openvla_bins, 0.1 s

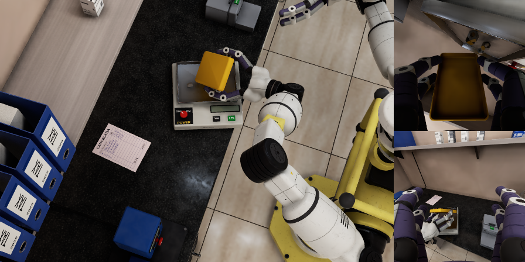R 314 -516 1871, -98 11 18, -3 -92 39, 202, tips 29 -117 235, 29 116 235, -29 116 235, -29 -116 235. L 86 -250 2149, -88 -33 35, -31 94 10, 98, tips 29 62 234, 29 -62 234, -29 -79 234, -29 79 235. Camera 2077, 1 -35 -93

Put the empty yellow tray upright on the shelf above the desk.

128 128 128 128 128 128 255 128 128 128 128 128 128 128 128 128 128 128 128 126 126 115 134 131 125 124 128 128 128 128 128 128 128 128 128 128 128 128
